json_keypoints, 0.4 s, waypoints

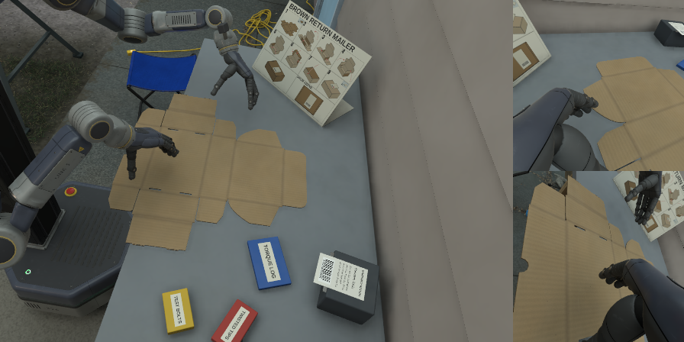R 379 -65 876, 17 -10 -98, 51 86 0, 96, tips 15 -12 123, 21 106 124, 4 106 125, -13 107 122, -28 105 102. L 552 209 904, -15 -67 -73, -99 6 15, 96, tips 15 12 123, 21 -106 124, 4 -106 125, -12 -107 122, -28 -104 102. Base. Camera 612 -671 1663, 4 63 -77, 98 11 15
{"right": {"points": [358.3, -52.6, 993.6, 349.1, -114.8, 876.1, 408.4, -15.1, 876.0], "thumb": [14.9, -12.4, 122.9], "index": [20.9, 106.1, 124.0], "middle": [4.0, 106.4, 125.3], "ring": [-12.5, 106.8, 121.7], "little": [-28.2, 104.6, 102.1]}, "left": {"points": [570.2, 289.0, 991.5, 494.7, 212.4, 912.8, 609.2, 205.1, 895.6], "thumb": [15.2, 12.0, 122.7], "index": [21.5, -106.2, 124.1], "middle": [4.1, -106.4, 125.3], "ring": [-12.5, -106.9, 121.6], "little": [-28.2, -104.0, 102.4]}, "base": [0.0, 0.0, 0.000]}

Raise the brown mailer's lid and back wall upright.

{"right": {"points": [320.6, -24.2, 990.5, 338.0, -85.9, 873.7, 367.3, 26.3, 876.4], "thumb": [15.1, -12.4, 122.7], "index": [21.5, 106.6, 123.8], "middle": [4.1, 106.8, 125.2], "ring": [-12.5, 106.8, 121.8], "little": [-28.1, 104.2, 102.5]}, "left": {"points": [594.4, 309.9, 978.3, 522.4, 215.3, 918.2, 637.3, 207.0, 905.3], "thumb": [15.3, 12.1, 122.7], "index": [21.4, -106.8, 123.5], "middle": [4.1, -105.9, 125.2], "ring": [-12.4, -106.4, 121.7], "little": [-28.1, -104.2, 102.5]}}
